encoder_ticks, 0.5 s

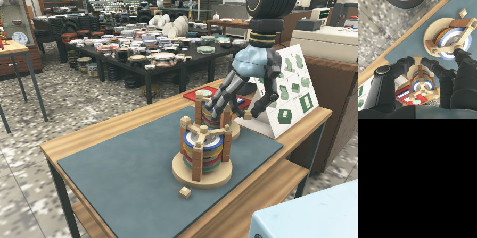R joints 12 24 7 129 0 26 -79, 557 -35 189, 3 4 -100, 28 96 5, 17, tips 0 -21 175, 30 96 175, 0 19 178, -30 102 174. Torso joints 535. Camera 54 342 480, 83 -29 -47, -33 -94 0
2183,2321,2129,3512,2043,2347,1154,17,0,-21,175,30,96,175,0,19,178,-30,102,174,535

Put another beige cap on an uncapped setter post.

2032,2293,2163,3566,2001,2310,1543,2,0,-14,173,30,94,176,0,9,174,-30,108,169,535
